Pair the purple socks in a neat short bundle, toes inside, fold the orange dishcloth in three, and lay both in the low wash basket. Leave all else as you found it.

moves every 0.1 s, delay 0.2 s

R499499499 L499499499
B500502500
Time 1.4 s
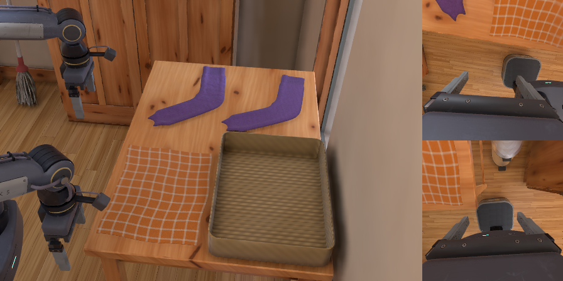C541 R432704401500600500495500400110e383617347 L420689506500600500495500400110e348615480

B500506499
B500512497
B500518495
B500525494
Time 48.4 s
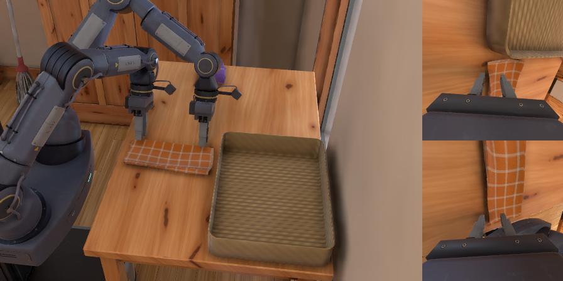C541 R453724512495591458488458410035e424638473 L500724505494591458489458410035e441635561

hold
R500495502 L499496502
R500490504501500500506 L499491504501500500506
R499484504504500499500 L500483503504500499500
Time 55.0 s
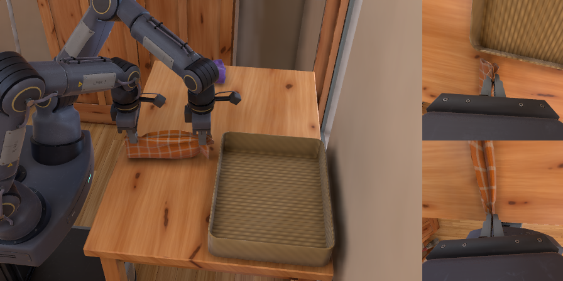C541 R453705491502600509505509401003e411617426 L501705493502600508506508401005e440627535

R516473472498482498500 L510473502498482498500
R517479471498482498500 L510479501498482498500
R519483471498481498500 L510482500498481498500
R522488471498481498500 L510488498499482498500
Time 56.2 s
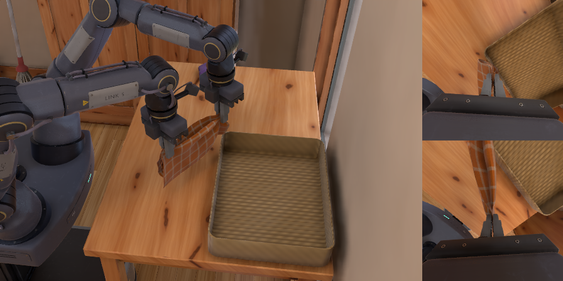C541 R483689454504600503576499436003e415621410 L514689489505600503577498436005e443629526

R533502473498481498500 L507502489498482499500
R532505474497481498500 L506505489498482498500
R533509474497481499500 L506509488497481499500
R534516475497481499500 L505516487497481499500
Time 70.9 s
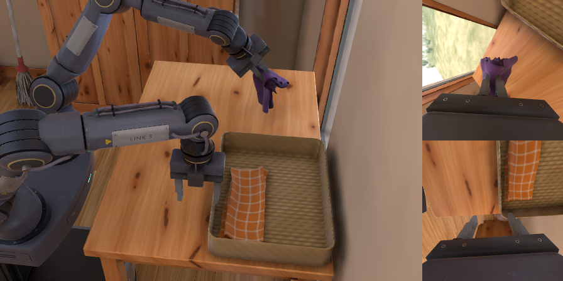C541 R499693425500600500600500491070e424629402 L548683528558579522427562472010e442629543

L527498451501516498500
L528501450501517497500
L527504452501516496500
L527510454501514497500
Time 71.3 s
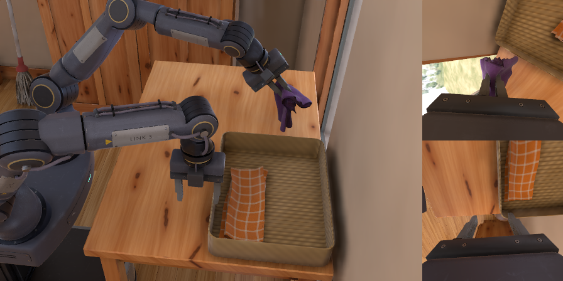C541 R499693425500600500600500491070e424629402 L561683506563577509424564489010e452637534

L527517456500512498500
L526525460500511498500
L521528467500510498500
L512534476500507499500
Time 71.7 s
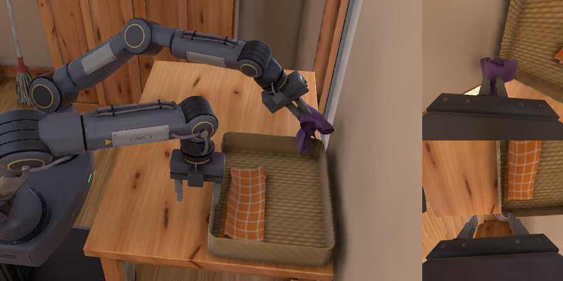C541 R499693425500600500600500491070e424629402 L572690488566575497425566503010e462652523

L502538487500504501500
L490540497501502504500
L479538502501501507500
L472534504501501507500
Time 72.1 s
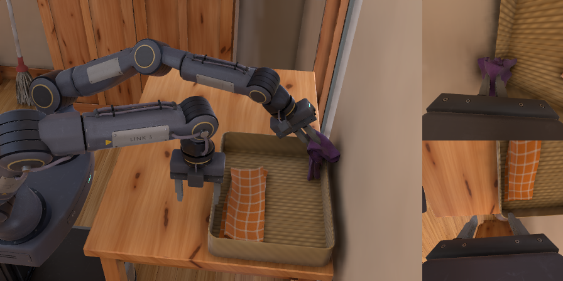C541 R499693425500600500600500491070e423629402 L574706481564577493424564508010e466659520

L469531504501500506500e496488516
L470525504501500504500
L475520503
L482515503
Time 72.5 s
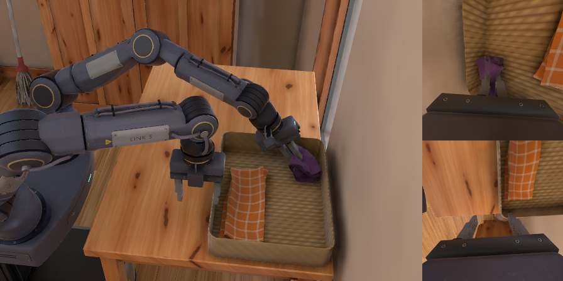C541 R499693425500600500600500491070e424628402 L563719482558581494419558509010e464653526

L489509502500500501515
hold
L498499500500500501536
L499497500
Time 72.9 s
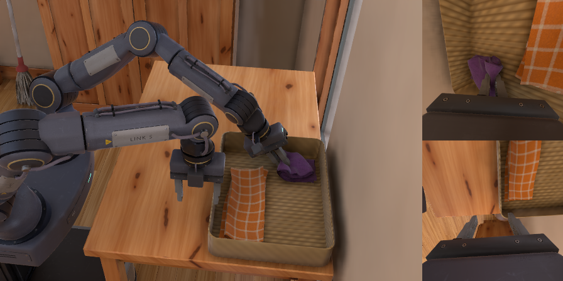C541 R499693425500600500600500491070e424629402 L558724483557582494419557509021e462650528

L500495500
hold
hold
hold
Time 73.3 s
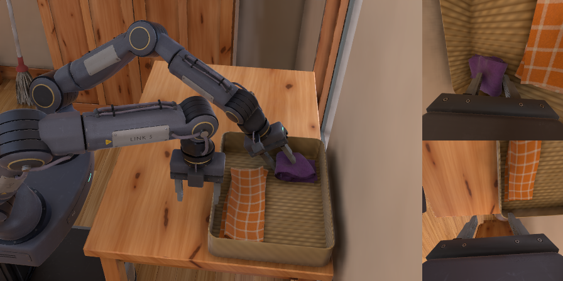C541 R499693425500600500600500491070e424629402 L558723483557582494418557509046e462650528

L497496500
L495493501
L490485501
L486478502500500499503
L479470503
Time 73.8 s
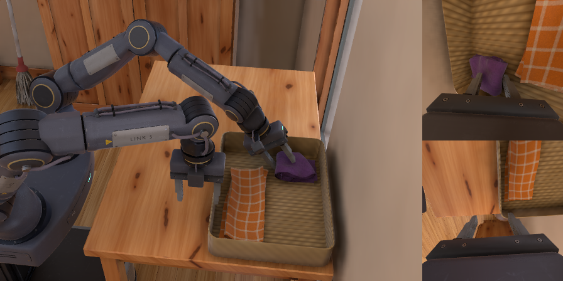C541 R499693425500600500600500491070e424629402 L557721483557582494418557509046e460648529

L474465504500500500512
L469460503
L465459503500500500508
L464459504
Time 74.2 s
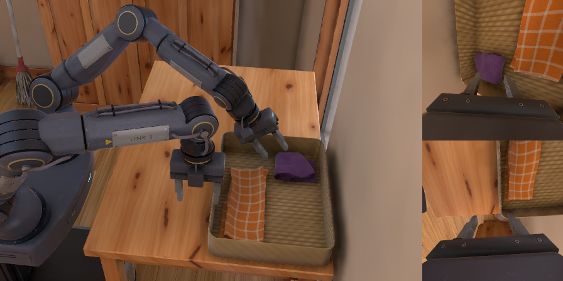C541 R499693425500600500600500491070e424629402 L548708484557582494419558509058e451636533

L466462504500500501504
L474471503
L483482502
L492491501
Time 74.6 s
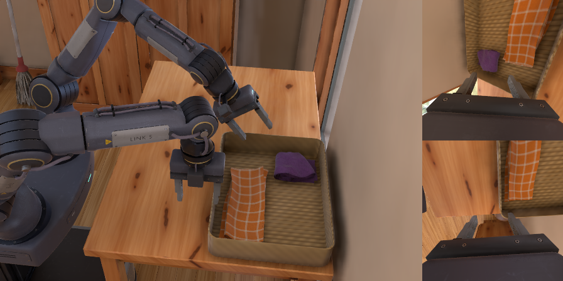C541 R499693425500600500600500491070e424629402 L533692485557582493419558509070e439627538

hold
hold
hold
hold
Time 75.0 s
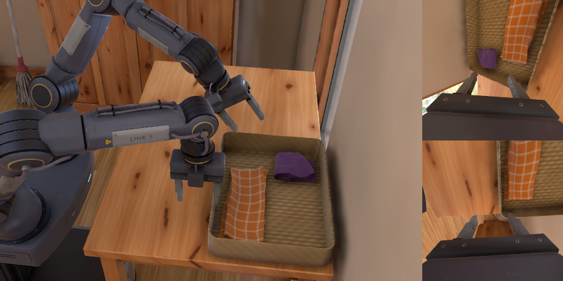C541 R499693425500600500600500491070e424629402 L531688486557582494418557509070e438626539

hold
hold
hold
hold
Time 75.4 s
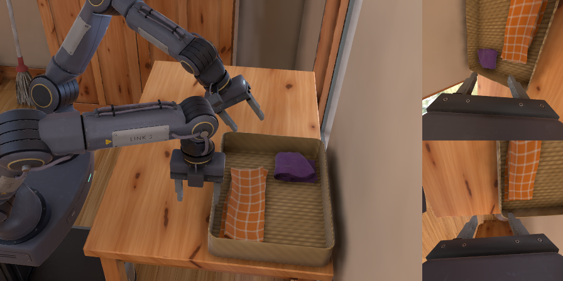C541 R499693425500600500600500491070e424629402 L531688486557582494418557509070e438626539

hold
hold
hold
hold
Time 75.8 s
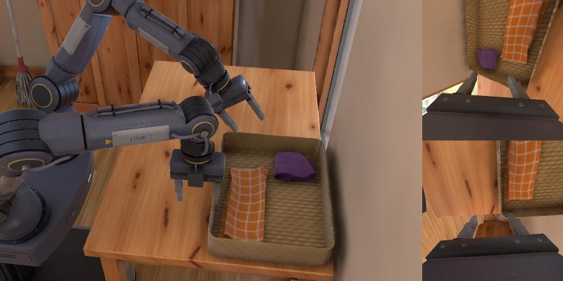C541 R499693425500600500600500491070e424629402 L531688486557582494418557509070e438626539

done
